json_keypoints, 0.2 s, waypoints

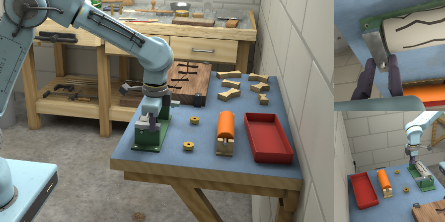R 513 132 70, 0 1 -100, 0 100 1, 24. Camera 683 -867 571, -12 90 -42, 99 15 3
{"arm": {"points": [513.4, 131.8, 190.0, 513.1, 110.4, 69.9, 513.2, 154.3, 70.1]}}

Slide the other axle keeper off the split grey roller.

{"arm": {"points": [514.2, 129.0, 190.0, 513.4, 108.5, 69.8, 513.5, 152.3, 70.3]}}
